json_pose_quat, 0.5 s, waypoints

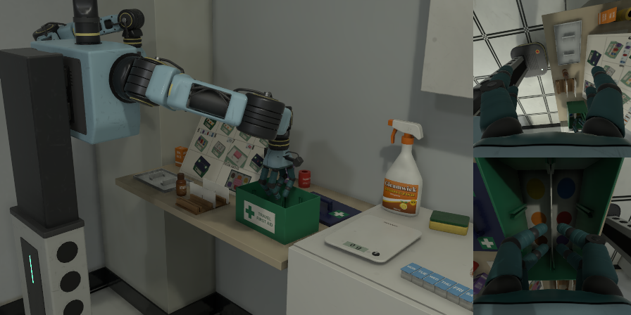R 444 -308 107, -1 0 -100, -100 7 1, 13, tips 19 -14 131, 19 15 131, -19 14 131, -19 -14 131. L 338 240 352, 0 0 -100, 98 -18 0, 112, tips 19 66 131, 19 -66 131, -19 -66 131, -19 66 131. Base. Camera -615 -1256 669, 65 69 -31, 73 -69 0
{"right": {"position": [0.444, -0.308, 0.107], "rotation": [0.004, 0.682, -0.731, -0.004], "gripper": 0.013, "thumb": [0.019, -0.014, 0.131], "index": [0.019, 0.015, 0.131], "middle": [-0.019, 0.014, 0.131], "ring": [-0.019, -0.014, 0.131]}, "left": {"position": [0.338, 0.240, 0.352], "rotation": [0.002, 0.767, 0.642, 0.000], "gripper": 0.112, "thumb": [0.019, 0.066, 0.131], "index": [0.019, -0.066, 0.131], "middle": [-0.019, -0.066, 0.131], "ring": [-0.019, 0.066, 0.131]}, "base": [0.000, 0.000, 0.000]}

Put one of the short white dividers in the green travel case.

{"right": {"position": [0.445, -0.235, 0.155], "rotation": [0.006, 0.682, -0.731, -0.006], "thumb": [0.019, -0.015, 0.131]}, "base": [0.000, 0.000, 0.001]}
